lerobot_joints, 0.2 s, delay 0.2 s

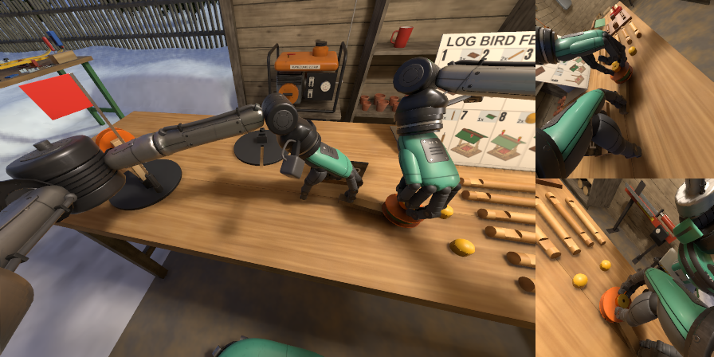R joints 125 38 -111 90 124 -113 -147, 471 -202 53, -1 0 -100, -95 -31 2, 22, tips 15 28 125, 24 64 126, 6 65 126, -10 40 66, -21 39 59. L joints 95 33 -78 105 90 -61 -14, 487 -48 27, 1 -2 -100, -13 99 -2, 86, tips 15 4 125, 24 -97 125, 6 -97 125, -10 -40 66, -21 -40 59. Torso joints 125. Base. Head 11 30. Camera 214 18 356, 67 17 -72, 19 -98 -6
{"right_j1.pos": 124.6, "right_j2.pos": 37.8, "right_j3.pos": -110.6, "right_j4.pos": 89.8, "right_j5.pos": 123.9, "right_j6.pos": -113.4, "right_j7.pos": -147.2, "right_grip.pos": 23, "right_thumb_x.pos": 15.0, "right_thumb_y.pos": 27.7, "right_thumb_z.pos": 124.6, "right_index_x.pos": 23.9, "right_index_y.pos": 64.0, "right_index_z.pos": 125.6, "right_middle_x.pos": 6.3, "right_middle_y.pos": 64.8, "right_middle_z.pos": 125.8, "right_ring_x.pos": -9.5, "right_ring_y.pos": 40.0, "right_ring_z.pos": 66.1, "right_little_x.pos": -20.9, "right_little_y.pos": 39.0, "right_little_z.pos": 59.4, "left_j1.pos": 95.2, "left_j2.pos": 33.1, "left_j3.pos": -77.9, "left_j4.pos": 104.7, "left_j5.pos": 90.4, "left_j6.pos": -60.8, "left_j7.pos": -14.0, "left_grip.pos": 90, "left_thumb_x.pos": 15.0, "left_thumb_y.pos": 4.1, "left_thumb_z.pos": 124.5, "left_index_x.pos": 23.9, "left_index_y.pos": -97.5, "left_index_z.pos": 125.3, "left_middle_x.pos": 6.2, "left_middle_y.pos": -97.4, "left_middle_z.pos": 125.1, "left_ring_x.pos": -9.7, "left_ring_y.pos": -40.3, "left_ring_z.pos": 66.3, "left_little_x.pos": -21.5, "left_little_y.pos": -39.6, "left_little_z.pos": 59.2, "t1.pos": 124.8, "forward.pos": 0.0, "left.pos": 0.0, "turn_left.pos": 0.0, "pan.pos": 11.4, "tilt.pos": 29.6}

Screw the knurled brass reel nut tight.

{"right_j1.pos": 125.0, "right_j2.pos": 41.7, "right_j3.pos": -111.8, "right_j4.pos": 87.7, "right_j5.pos": 131.9, "right_j6.pos": -107.1, "right_j7.pos": -130.2, "right_grip.pos": 3, "right_thumb_x.pos": 19.2, "right_thumb_y.pos": 64.1, "right_thumb_z.pos": 108.1, "right_index_x.pos": 20.6, "right_index_y.pos": 46.4, "right_index_z.pos": 118.2, "right_middle_x.pos": 4.8, "right_middle_y.pos": 46.1, "right_middle_z.pos": 117.0, "right_ring_x.pos": -9.5, "right_ring_y.pos": 40.0, "right_ring_z.pos": 60.9, "right_little_x.pos": -20.0, "right_little_y.pos": 39.1, "right_little_z.pos": 56.1, "left_j1.pos": 95.3, "left_j2.pos": 32.7, "left_j3.pos": -78.3, "left_j4.pos": 104.3, "left_j5.pos": 90.3, "left_j6.pos": -61.4, "left_j7.pos": -13.9, "left_grip.pos": 89, "left_thumb_x.pos": 15.0, "left_thumb_y.pos": 3.8, "left_thumb_z.pos": 124.0, "left_index_x.pos": 24.1, "left_index_y.pos": -98.3, "left_index_z.pos": 124.7, "left_middle_x.pos": 6.3, "left_middle_y.pos": -95.2, "left_middle_z.pos": 125.8, "left_ring_x.pos": -9.7, "left_ring_y.pos": -40.3, "left_ring_z.pos": 66.4, "left_little_x.pos": -21.2, "left_little_y.pos": -39.5, "left_little_z.pos": 58.4, "t1.pos": 124.7, "forward.pos": 0.1, "left.pos": 0.1, "turn_left.pos": 0.0, "pan.pos": 11.3, "tilt.pos": 29.6}
